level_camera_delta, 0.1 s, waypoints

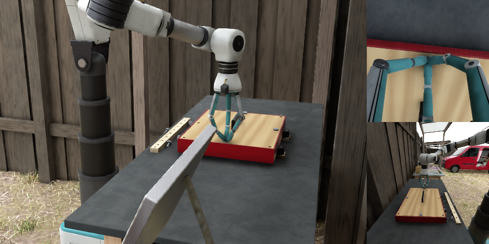R 134 446 1283, 0 100 0, -75 1 66, 1, tips 0 -8 200, 6 3 198, -5 3 198. Base. Camera 521, 0 30 96, 100 0 0

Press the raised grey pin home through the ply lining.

R499504499501500500508t500500500i504503504m494502504 B500499500
